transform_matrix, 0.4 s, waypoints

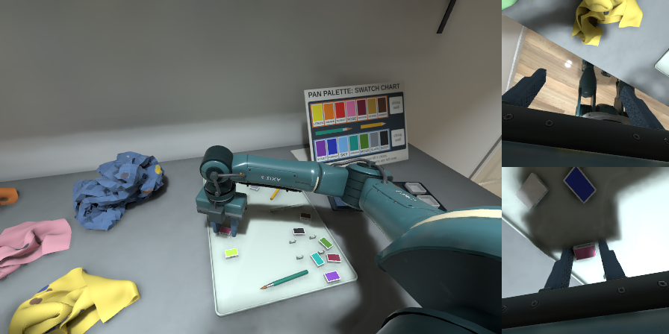R 448 -164 18, 0 -1 -100, -70 -72 1, 39. L 283 210 283, 0 0 -100, 0 -100 0, 110. Base. Head -30 36. Camera 105 -44 480, 70 -40 -59, -50 -87 0
right matrix: 0.716 -0.698 -0.001 0.448 -0.698 -0.716 -0.006 -0.164 0.004 0.006 -1.000 0.018; gripper: 0.039
left matrix: 1.000 0.002 0.001 0.283 0.002 -1.000 -0.001 0.210 0.001 0.001 -1.000 0.283; gripper: 0.110
base: 0.000 0.000 0.000
head: -0.523 0.629

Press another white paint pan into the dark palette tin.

right matrix: 0.716 -0.698 -0.001 0.448 -0.698 -0.716 -0.006 -0.164 0.004 0.005 -1.000 0.019; gripper: 0.019
